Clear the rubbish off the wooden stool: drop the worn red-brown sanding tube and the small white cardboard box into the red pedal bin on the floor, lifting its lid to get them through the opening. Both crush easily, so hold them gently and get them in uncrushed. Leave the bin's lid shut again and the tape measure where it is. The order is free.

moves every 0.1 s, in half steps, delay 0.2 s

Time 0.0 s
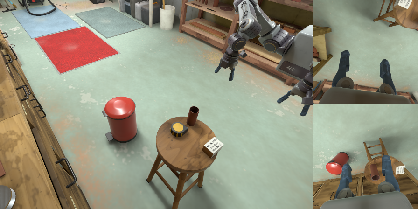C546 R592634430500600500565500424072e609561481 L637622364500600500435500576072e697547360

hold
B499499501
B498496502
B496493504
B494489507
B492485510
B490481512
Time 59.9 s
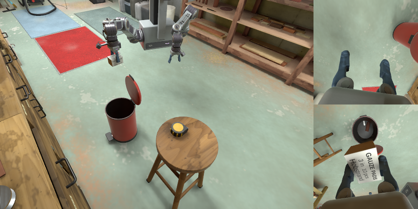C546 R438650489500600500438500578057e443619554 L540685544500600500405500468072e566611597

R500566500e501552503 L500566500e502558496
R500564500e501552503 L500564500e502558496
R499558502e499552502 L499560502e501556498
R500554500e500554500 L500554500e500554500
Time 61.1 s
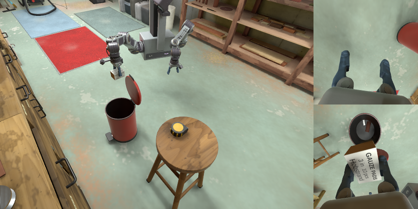C546 R438678489500600500438500578057e443646554 L540713544500600500405500468072e566638597

R500552500e500554500 L500552500e500552500
R500552500e500554500 L500552500e500552500
R500554500e500554500 L500552500e500552500
R500550500e500554500 L500550500e499552502
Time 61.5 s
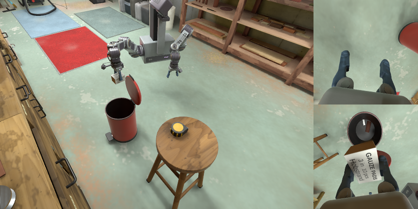C546 R438687489500600500438500578057e443655554 L540722544500600500405500468072e566647597

R500540500e499556497 L500540500e498548506
R500526500e499542497 L500526500e498534506
hold
hold
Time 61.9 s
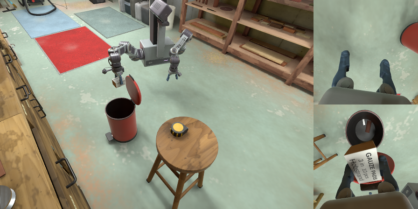C546 R438695489500600500438500578057e443664554 L540731544500600500405500468072e566656597

hold
R496516498499494497500
R490534498497488497500 L500502500
R481560494494478493500
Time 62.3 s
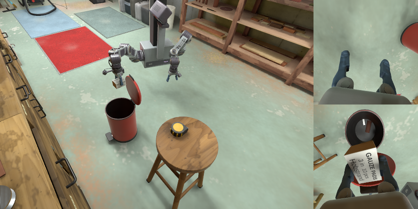C546 R438697489500600500437500578057e442667554 L540732544500600500405500468072e565658598

R473582493492472488500
R467598490491466485500
R465608490489462485500
R463614489489460485500
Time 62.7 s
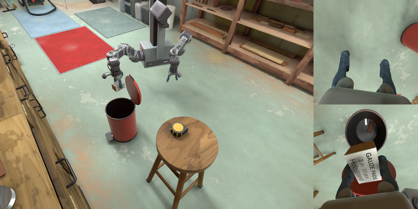C546 R436703489502600498431503573057e440667554 L540732544500600500405500468072e565658598

R463614491489458485500
R461614490489458485500
R463614491489460485500
R473610491490468487500
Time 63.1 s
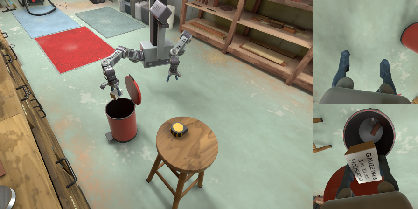C546 R430722487512599494418513555057e436673551 L540732544500600500405500468072e565658598

R486604492492478492500
R499600493495488496500
R509596493
R513586495
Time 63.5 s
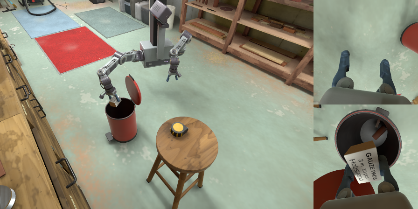C546 R424743485522597493409524534057e431683547 L540732544500600500405500468072e565658598

R513574495
R509554495
R506536496
hold
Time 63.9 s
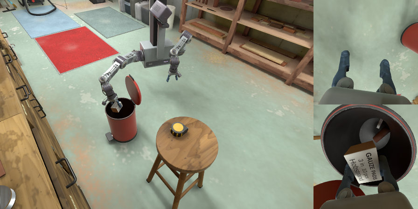C546 R426758484523597493408525532057e433690543 L540732544500600500405500468072e565658598

R501508498500500500515
R500502500
hold
hold
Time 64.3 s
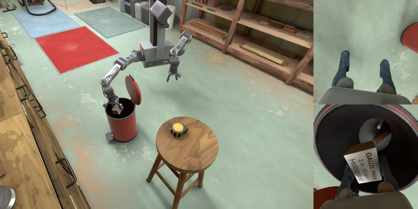C546 R427762484523597492408525532057e434693542 L540732544500600500405500468072e565658598

hold
hold
hold
hold
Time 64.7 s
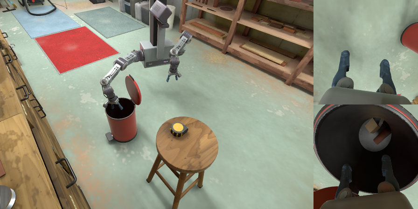C546 R427762484523597492408524532072e434693542 L540732544500600500405500468072e565658598

hold
hold
hold
hold
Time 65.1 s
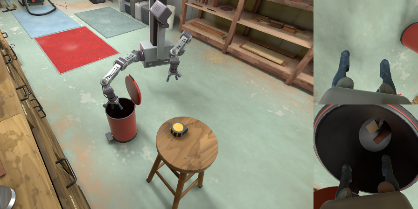C546 R427762484523597492408524532072e434693542 L540732544500600500405500468072e565658598

hold
hold
hold
hold
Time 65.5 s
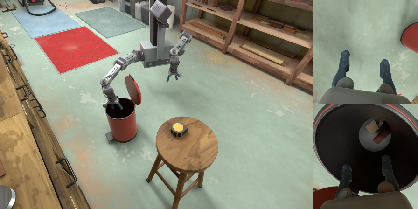C546 R427762484523597492408524532072e434693542 L540732544500600500405500468072e565658598

hold
hold
hold
hold
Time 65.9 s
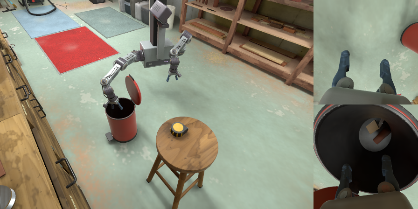C546 R427762484523597492408524532072e434693542 L540732544500600500405500468072e565658598

hold
hold
hold
hold
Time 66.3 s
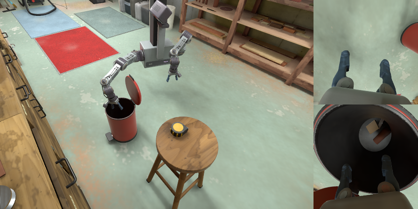C546 R427762484523597492408524532072e434693542 L540732544500600500405500468072e565658598

hold
hold
hold
hold
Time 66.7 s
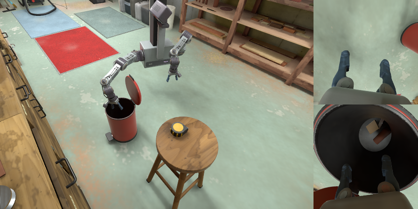C546 R427762484523597492408524532072e434693542 L540732544500600500405500468072e565658598

hold
hold
hold
hold
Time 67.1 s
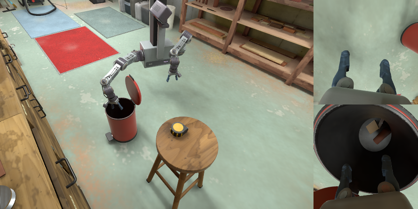C546 R427762484523597492408524532072e434693542 L540732544500600500405500468072e565658598

hold
hold
hold
hold
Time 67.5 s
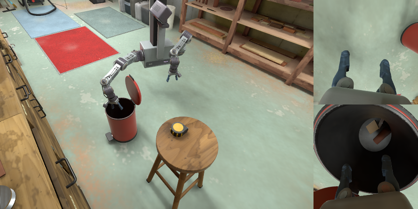C546 R427762484523597492408524532072e434693542 L540732544500600500405500468072e565658598

hold
hold
hold
R497482501
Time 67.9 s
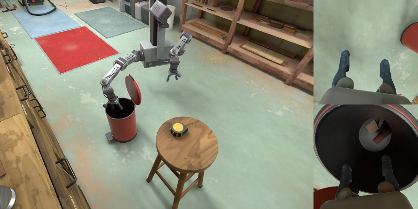C546 R427762484523597492408524532072e434693542 L540732544500600500405500468072e565658598

R495462502
R492432503498500499500
R490414504497500501488
R493418506497498501500
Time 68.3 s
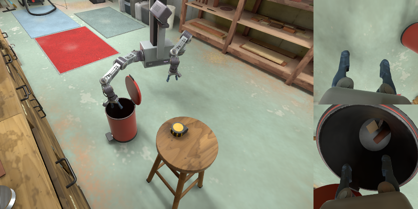C546 R427760484523597492408524532072e433691543 L540732544500600500405500468072e565658598

R498436506498494499475
R503456508498494499500
R505466509498492499474
R509462510496488498500
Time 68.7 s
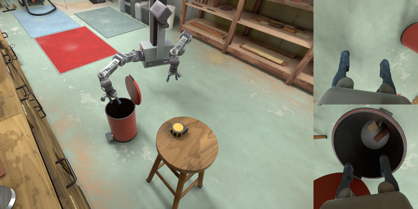C546 R425746485523597491408525530060e432685546 L540732544500600500405500468072e566658598

R510452513494484498500
R516424520491476496500
R520396526489468495500e493446538
R524378532487462495500e483446545
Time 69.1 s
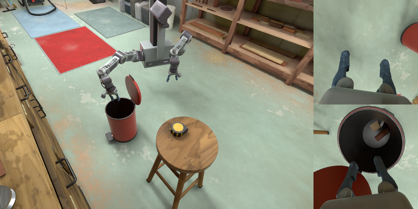C546 R427739487525596490406527523038e432681547 L540732544500600500405500468072e565658598

R527370533485460494500
R530370532485458494500
R532370531485456494500
R536376533485456494500
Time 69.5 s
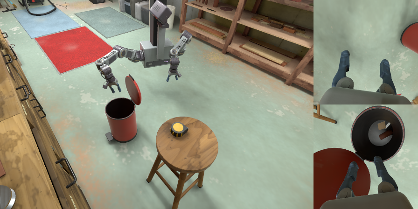C546 R431719491530595488405530500038e430672554 L540732544500600500405500468072e565658598

R539382532483456493500
R546394535483456493500
R552404535483454493500
R559418536485454494500
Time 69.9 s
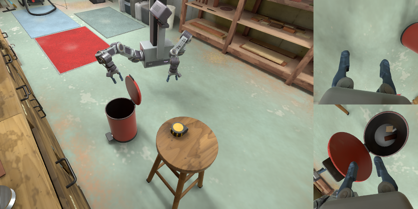C546 R437698497536592488409532474038e425668561 L540732544500600500405500468072e565658598

R563432535485456494500
R558450531487464495500
R551466528490472493500
R537482520493480495500
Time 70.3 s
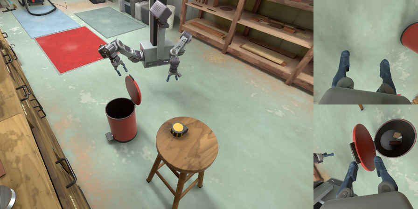C546 R445686502541590489419531451038e425665564 L540732544500600500405500468072e565658598

R525490513497486497500
hold
R506498502
hold
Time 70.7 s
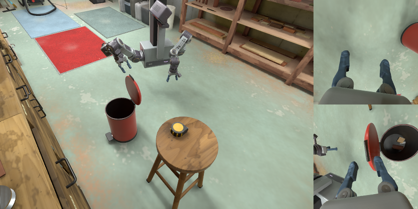C546 R453681506545589491427531439038e425664566 L540732544500600500405500468072e565658598

hold
hold
R507514499
R514528497
R522542494
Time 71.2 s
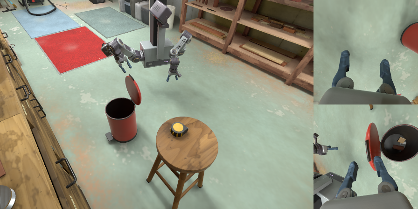C546 R453681506545589491428531438038e425664566 L540732544500600500405500468072e565658598

R526550496
R526550496e540482497
R523546497e548476501
R518536499500500500500e542478505
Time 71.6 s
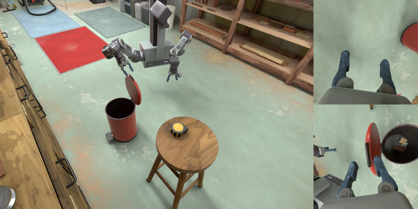C546 R457688505545589491428531438038e428663565 L540732544500600500405500468072e565658598

R510524498498500499500e528484505
R494512493497502497500e507494505
R480506485495502491495e487502505
R469504480493504486500e471512501
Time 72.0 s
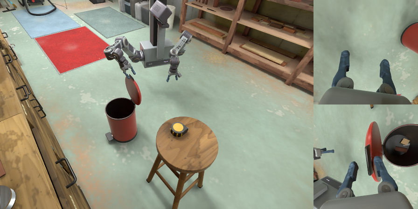C546 R459694505546589491428531438038e435659566 L540732544500600500405500468072e565658598

R463504475491506481482e462520497
R452506469490508478500e453530493
R441510464489510474500e446540490
R431516458487514469500e437550489
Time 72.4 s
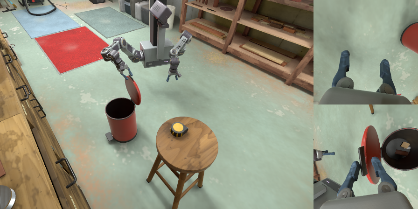C546 R455695502551585487429533438027e431660566 L540732544500600500405500468072e565658598

R423522452486520466500e436560488
R420528449487524464500
R420534449487526464500
R423538452490530463500
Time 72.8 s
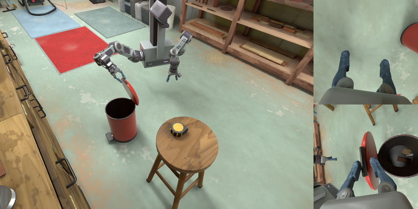C546 R443697494565572476431543442020e421668564 L540732544500600500405500468072e566658598

R426544454493532465500
R430548455495534465500
R432550456498534469500e468566493
R435554459500536470500e475564492
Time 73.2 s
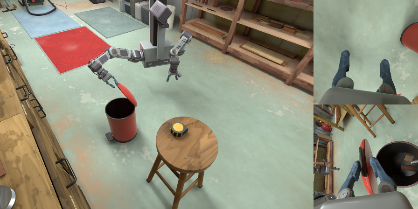C546 R432703487573558463432553449020e412680563 L540732544500600500405500468072e566658598

R438556461502536468500e481564494
R443560465506536470500
R447562467508538471500
R450564468509538473500
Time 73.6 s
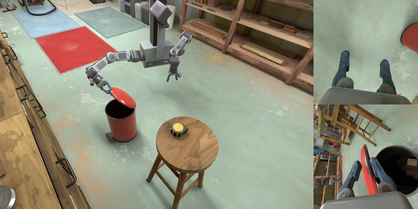C546 R421712480573544448434565462020e407691562 L540732544500600500405500468072e566658598

R454568470511538474500
R457570473515538474500
R461572475517536475500
R466572477519536475500
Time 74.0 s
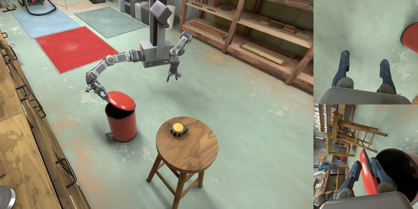C546 R412722475567535435440577480020e405698562 L540732544500600500405500468072e565658598

R469574480521536476500
R475576483525536478500
R478576484526534479500
R484576487526534479500
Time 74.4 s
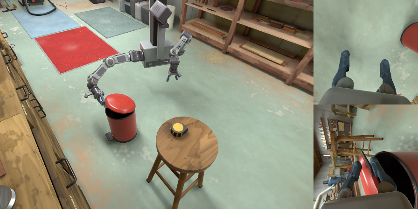C546 R406736471556534425451587502020e403702562 L540732544500600500405500468072e565658598

R487576490528532479500
R492574492527530481500
R494568493527526483500
R498558495523522486500
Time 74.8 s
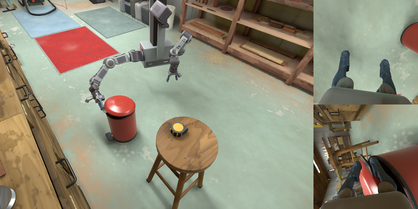C546 R402749469546539420465590524020e404705562 L540732544500600500405500468072e565658598

R500546496520518489500
R502532496515514491500
R501520498
R503510499505504498500
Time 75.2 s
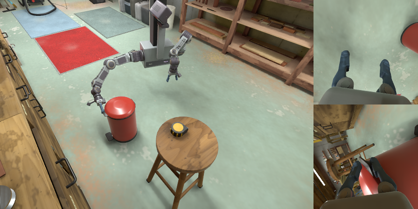C546 R402758468540546421476589540020e405706560 L540732544500600500405500468072e565658598

R500506500503502499500
R500502500
hold
hold
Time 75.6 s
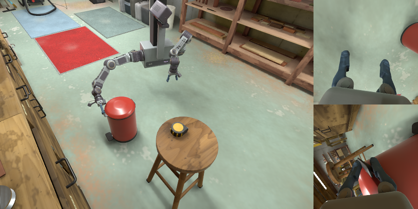C546 R402760468538548421479588543020e405706560 L540732544500600500405500468072e565658598

R495492511500500500509
R490484524500498500518
R481476540
R475470548501498498515
R465462552
